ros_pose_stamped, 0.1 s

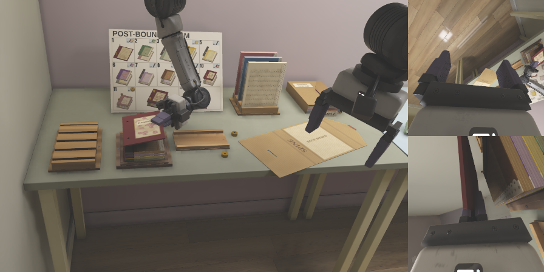R 193 -338 96, 95 -26 -16, -13 13 -98, 3. L 473 183 389, 9 -14 -99, -24 -96 12, 94. Base. Camera 1021 177 693, -77 -33 -54, -45 89 9
right_pose: {position: {x: 0.1930, y: -0.3384, z: 0.0963}, orientation: {x: -0.433, y: 0.627, z: -0.497, w: 0.415}}
right_gripper: {position: 0.0035}
left_pose: {position: {x: 0.4726, y: 0.1829, z: 0.3892}, orientation: {x: 0.990, y: -0.115, z: 0.053, w: 0.065}}
left_gripper: {position: 0.0940}
base: {forward: 0.0000, left: 0.0000, turn_left: 0.000}

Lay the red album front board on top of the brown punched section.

right_pose: {position: {x: 0.1938, y: -0.3369, z: 0.0898}, orientation: {x: -0.427, y: 0.628, z: -0.498, w: 0.418}}
right_gripper: {position: 0.0037}
left_pose: {position: {x: 0.4727, y: 0.1827, z: 0.3892}, orientation: {x: 0.990, y: -0.115, z: 0.053, w: 0.065}}
